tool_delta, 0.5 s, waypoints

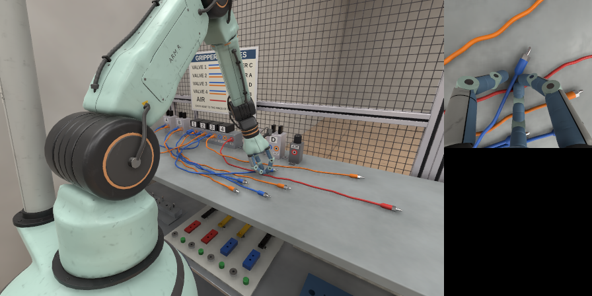R 152 350 711, 34 94 2, 17 -4 -98, 12, tips 0 -26 146, 9 4 147, -5 5 145. Base. Camera 366, -1 34 94, 100 2 0

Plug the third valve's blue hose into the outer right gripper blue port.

R499500505500500500488t500510501i492495499m505496501 B500500500
